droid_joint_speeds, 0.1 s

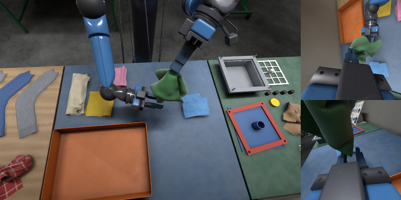R joints -11 20 42 89 -69 -117, 516 85 149, 11 98 -19, 99 -11 0, 31. L joints -3 2 134 24 -98 -95, 497 103 383, 53 -44 -73, -74 18 -64, 2. Torso joints 841. Base. Camera 738 10 704, -39 5 -92, 0 100 6

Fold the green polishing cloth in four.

[-0.01, 0.02, -0.04, 0.01, 0.01, -0.02, 0.77, 0.00, 0.00, 0.00, 0.00, 0.00, 0.00, 1.00, 0.000, 0.000, 0.000, 0.00]
